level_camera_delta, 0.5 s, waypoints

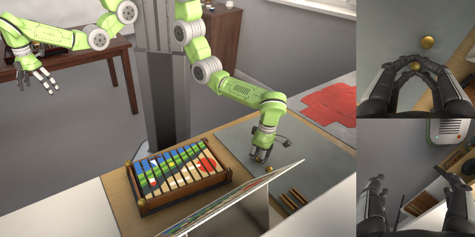R -597 486 859, 0 100 0, 96 0 -28, 126, tips 18 -74 147, 18 74 147, -18 74 147, -18 -74 147. L 294 698 634, 0 100 0, -65 0 -76, 0, tips 19 4 147, 18 -7 147, -18 -5 147, -18 6 146. Base. Camera 721, -2 61 79, 100 3 0

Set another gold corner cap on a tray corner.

R500500500 L458453515t500484491i500523487m500523487r500478488 B500500500
